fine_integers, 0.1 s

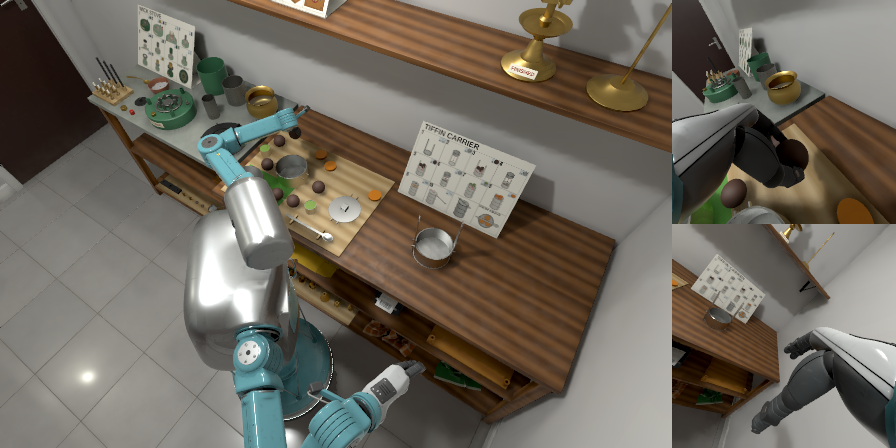R 381 -360 417, 23 13 -97, 84 48 26, 96, tips 15 -12 123, 21 106 124, 4 106 125. L 197 732 145, 34 23 -91, 64 -76 4, 27, tips 15 -16 124, 15 -72 126, 6 -44 73. Base. Camera 281 -536 1296, 3 56 -83, 99 -12 -5
38114,-36016,41746,14934,25859,3414,9600,1502,-1201,12308,2120,10563,12425,406,10632,12533,19726,73234,14503,-27885,-10343,-6192,2660,1461,-1644,12445,1485,-7238,12597,628,-4370,7266,0,0,0

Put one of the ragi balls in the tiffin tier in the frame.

38115,-36034,41738,14938,25859,3416,9600,1500,-1198,12309,2123,10560,12426,403,10630,12534,19732,73223,14531,-27883,-10340,-6198,1151,1488,-2027,12428,1449,-6749,12583,622,-4363,7315,857,-231,-2
